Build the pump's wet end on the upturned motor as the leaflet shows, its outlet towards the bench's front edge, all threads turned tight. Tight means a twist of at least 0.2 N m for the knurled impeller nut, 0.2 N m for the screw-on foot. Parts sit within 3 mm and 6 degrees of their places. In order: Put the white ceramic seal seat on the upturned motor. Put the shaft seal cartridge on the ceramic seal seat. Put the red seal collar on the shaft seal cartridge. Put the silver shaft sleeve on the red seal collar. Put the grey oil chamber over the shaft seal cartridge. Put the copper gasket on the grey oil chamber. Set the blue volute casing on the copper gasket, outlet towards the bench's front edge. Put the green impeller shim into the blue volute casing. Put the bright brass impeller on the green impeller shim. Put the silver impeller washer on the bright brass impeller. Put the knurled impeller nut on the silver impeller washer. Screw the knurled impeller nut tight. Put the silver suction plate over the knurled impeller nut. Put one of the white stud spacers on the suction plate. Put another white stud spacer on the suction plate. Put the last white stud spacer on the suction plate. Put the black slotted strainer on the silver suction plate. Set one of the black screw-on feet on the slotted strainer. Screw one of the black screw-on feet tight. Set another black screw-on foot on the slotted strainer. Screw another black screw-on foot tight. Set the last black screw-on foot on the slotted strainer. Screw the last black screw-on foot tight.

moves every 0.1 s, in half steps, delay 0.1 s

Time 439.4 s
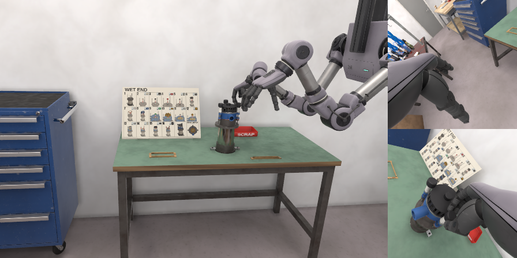C518 R565591661500600500427500569023t515528624i522566625m505566625r488543556l472540551e651585635 L558560509500600500600500505096t515512623i526395624m505394625r484394622l460398603e635570524

R503500501500396500500
R502498499498396501500
R500500500497394499500t500499500i500501500r500499504l500499503
R501500502497394499500t500499500r500499505l500499504
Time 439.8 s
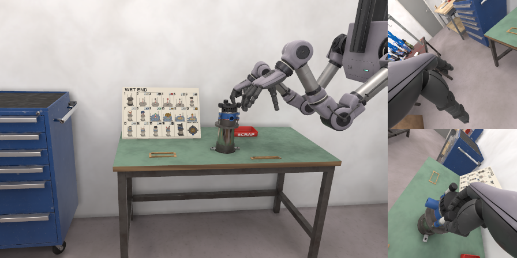C518 R565591661500600502400500502026t515527624i522568626m505568625r488543556l472540551e656587656 L558560509500600500600500505096t515512623i526395624m505394625r484394622l460398603e635570524

R502500504497392499500t500502500i500498500m500498500r500498510l501498509
R502498504497396499500t500505500i500495500m500495500
R501498502496400500500t501504499i500497499m500498499r500499504l500499504
R498498501496414500500t500501500i500498500m500499500r500500501l500500501
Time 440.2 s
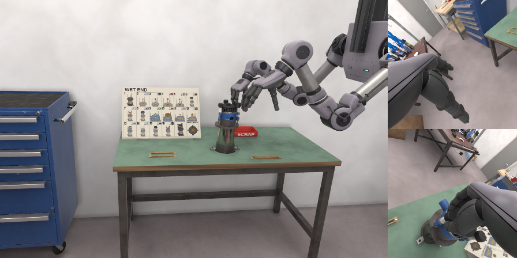C518 R566591662500600502426501433023t515528624i522566626m505566625r489540565l473538559e654579678 L558560509500600500600500505096t515512623i526395624m505394625r484394622l460398603e635570524

R498498501497436499500t500502499i500498499m500499499
R500498500497484499500t499507498i500496499m500496499r500500499l500500499
R500500500499532498500t500512497i499494498m500494498r500500497l500500497
R502502499500574500500t500509498i500496499m500497499
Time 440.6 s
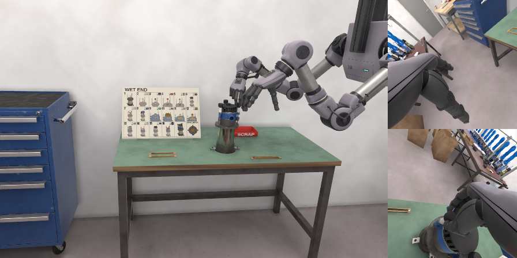C518 R565591662499600500460500408021t516528624i522564625m505565625r489540566l473538559e647574681 L558560509500600500600500505096t515512623i526395624m505394625r484394622l460398603e635570524

R499500498500596500500m500496499r500500497
R499500498500602500500t502509498i500496499r500500497l500500498
R499500498500606500500t502510498i500495499m500495499l500500498
R499500498500608500500m500495498r500500497l500500498
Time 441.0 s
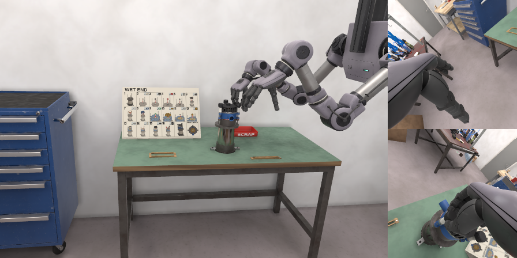C518 R566591662500600500415500447020t515529624i522564625m505564625r489540562l473538556e656581676 L558560509500600500600500505096t515512623i526395624m505394625r484394622l460398603e635570524

R499502498502608499500t502511497r500501497l500500498
R497502499502606499500l500501498
R499502498502606499500r500501498l500501498
R499500498504606498500
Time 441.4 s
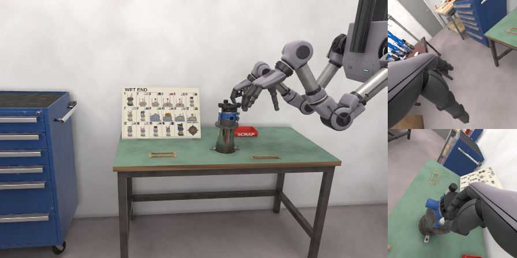C518 R565591662500600499402500520019t515529624i522564625m505564625r488541558l473538554e656588651 L558560509500600500600500505096t515512623i526395624m505394625r484394622l460398603e635570524

R499500498504604498500r500501498l500501498
R499500498504588498500
R499500498502566499500
R499500498502538499500
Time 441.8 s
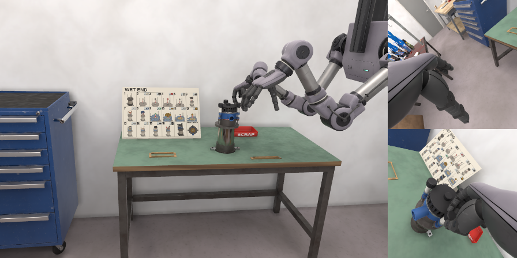C518 R565591662499600500438500579019t515530624i522564625m505564625r488542556l472539551e650584633 L558560509500600500600500505096t515512623i526395624m505394625r484394622l460398603e635570524

R500500500
R500500500501502497500
hold
Rt502507499i500496499m500496499r500501500l500501500
